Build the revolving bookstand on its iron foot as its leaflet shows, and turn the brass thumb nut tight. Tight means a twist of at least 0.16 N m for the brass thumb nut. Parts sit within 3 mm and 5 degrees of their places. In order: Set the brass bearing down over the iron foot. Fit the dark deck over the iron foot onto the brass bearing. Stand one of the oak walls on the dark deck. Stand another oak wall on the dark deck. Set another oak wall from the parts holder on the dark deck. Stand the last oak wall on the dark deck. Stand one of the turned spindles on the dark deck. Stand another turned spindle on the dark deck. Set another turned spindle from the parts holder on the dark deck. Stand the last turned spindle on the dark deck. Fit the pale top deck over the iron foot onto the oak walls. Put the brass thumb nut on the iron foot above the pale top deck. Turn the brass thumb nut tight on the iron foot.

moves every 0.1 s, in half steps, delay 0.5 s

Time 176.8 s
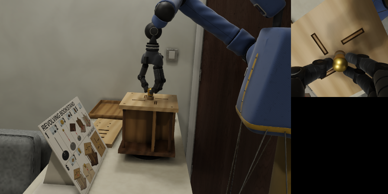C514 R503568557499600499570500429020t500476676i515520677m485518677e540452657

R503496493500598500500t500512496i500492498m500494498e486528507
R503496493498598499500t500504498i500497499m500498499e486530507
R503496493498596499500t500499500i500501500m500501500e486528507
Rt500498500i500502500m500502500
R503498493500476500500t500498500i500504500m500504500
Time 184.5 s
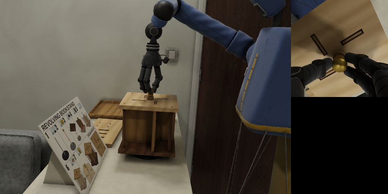C514 R504568557500600499429499429022t500475676i515519678m485520677e533465661

R501498498500402500500t500501500i500503500m500503500
R501498498499402502500e514474493
R503498499502400501500m500503500
R502496496502400501500
R502498496499400502500i500501500e515474491
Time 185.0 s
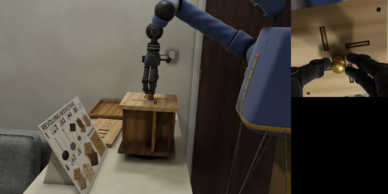C514 R504568557499600499480499402030t500471676i515523678m485523678e535461659

R501498498499400502500t500501500
R503498499500402500500
R503498499500402500500e517474486
R502498496499400502500t500502500
R503498497501400503500t500501500
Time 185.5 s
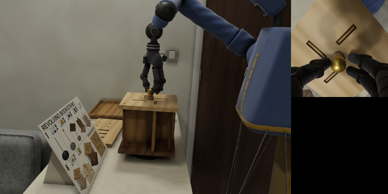C514 R504568557500600499567500426032t500471677i515526678m485526678e539453657

R503498499502402501500e522470481
R501498498500402500500
R501496498500400500500
R503498499499400502500e522470481
R503498499499400502500m500501500
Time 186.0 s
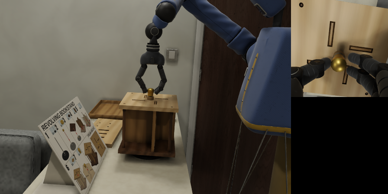C514 R504568557500600499600500510032t500472677i515526678m485526678e544445654

R503498497500400500500
R502498496500400500500e522474475
R501498498499398502500
R503498499499398502500
R503498499500396500500e528472469
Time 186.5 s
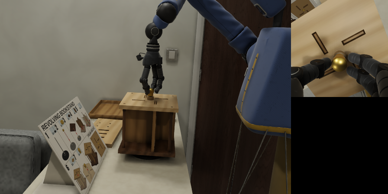C514 R504568557500600499552501586032t500472677i515526678m485526678e550436649

R501498498500396500500t500505500i500496501m500496501
R501496498499398502500
R501498498499402502500t500505500i500496500m500496500
R503498499500436500500t500501500i500494500m500494500
R503498499500476500500i500494500m500494500
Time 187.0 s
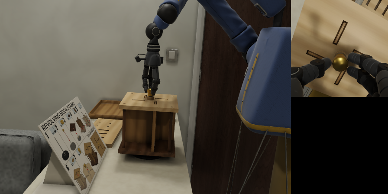C514 R504568557499600499460501592032t500472677i515526678m485527678e557428642

R501498498500496500500i500499500m500498500
Rt500507498i500496498m500497498
R503500497500504500500t500514495i500492496m500494497
R503500497500540500500t500514495m500493497
R502498496500580500500t500512496e476522520
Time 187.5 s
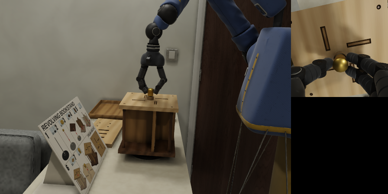C514 R504568557500600499405500530025t500476677i515523678m485523678e565421635

R501498498500600500500t500512496i500490497m500492498
R501498498501604498500t500513495i500489496m500491497
R501498498501604498500t500516494i500487496m500490496
R501498498500604500500i500488496
R503496499500604500500e471530524
